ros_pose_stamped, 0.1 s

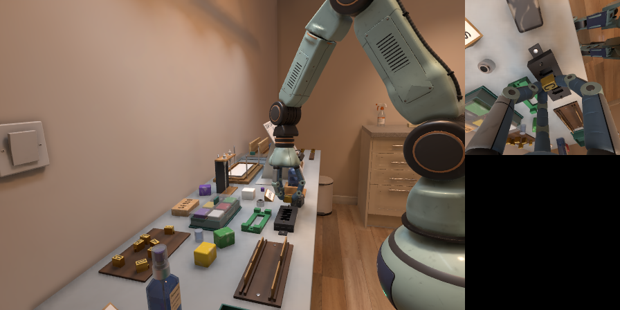R 325 -137 73, -1 15 -99, -56 82 13, 16, tips 0 -8 147, 27 15 147, -7 4 147. Base. Camera 179 640 369, 37 -91 -20, -93 -36 -4
pose: {position: {x: 0.3251, y: -0.1370, z: 0.0728}, orientation: {x: -0.291, y: 0.954, z: 0.073, w: 0.018}}
gripper: {position: 0.0156}
thumb: {thumb_x: 0.0000, thumb_y: -0.0078, thumb_z: 0.1466}
index: {index_x: 0.0274, index_y: 0.0154, index_z: 0.1465}
middle: {middle_x: -0.0072, middle_y: 0.0041, middle_z: 0.1466}
base: {forward: 0.0000, left: 0.0000, turn_left: 0.000}

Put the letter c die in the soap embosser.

pose: {position: {x: 0.3256, y: -0.1381, z: 0.0618}, orientation: {x: -0.291, y: 0.954, z: 0.075, w: 0.014}}
gripper: {position: 0.0011}
thumb: {thumb_x: 0.0000, thumb_y: -0.0032, thumb_z: 0.1444}
index: {index_x: 0.0165, index_y: 0.0087, index_z: 0.1424}
middle: {middle_x: -0.0006, middle_y: 0.0030, middle_z: 0.1434}
base: {forward: 0.0000, left: 0.0002, turn_left: 0.000}
